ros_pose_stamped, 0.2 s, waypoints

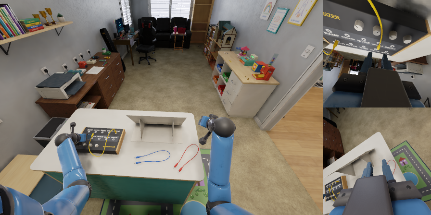R 555 -200 364, 70 2 -71, -24 -93 -26, 30. L 583 572 128, 64 6 -76, -10 100 0, 30. Base. Camera 93 6 887, 74 4 -67, 6 -100 0
right_pose: {position: {x: 0.5555, y: -0.1997, z: 0.3638}, orientation: {x: -0.910, y: 0.163, z: -0.373, w: 0.078}}
right_gripper: {position: 0.0295}
left_pose: {position: {x: 0.5830, y: 0.5717, z: 0.1277}, orientation: {x: -0.047, y: 0.938, z: 0.016, w: 0.343}}
left_gripper: {position: 0.0297}
base: {forward: 0.0000, left: 0.0000, turn_left: 0.000}

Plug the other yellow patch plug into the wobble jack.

right_pose: {position: {x: 0.5551, y: -0.1999, z: 0.3639}, orientation: {x: -0.910, y: 0.163, z: -0.374, w: 0.079}}
left_pose: {position: {x: 0.5851, y: 0.5723, z: 0.1260}, orientation: {x: -0.047, y: 0.938, z: 0.016, w: 0.343}}
base: {forward: 0.0001, left: 0.0000, turn_left: 0.000}
